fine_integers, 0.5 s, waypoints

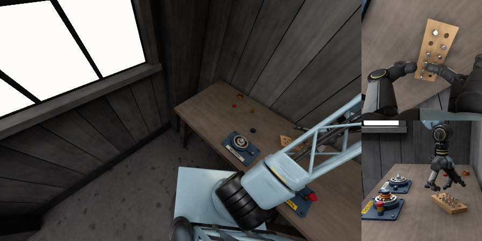R 417 -584 949, -1 0 -100, 100 -8 -1, 19, tips 0 -22 157, 30 125 157, 0 20 160, -30 123 159. Base. Camera 13 209 1690, 58 5 -81, 9 -100 0
41657,-58416,94947,-23071,-21239,62,1889,0,-2249,15744,3034,12460,15684,0,1970,15986,-3034,12251,15899,0,0,0

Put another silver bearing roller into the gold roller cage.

41253,-66696,92733,-23544,-20843,65,1858,0,-2276,15706,3034,12447,15696,0,1970,15979,-3034,12502,15662,1,0,-1
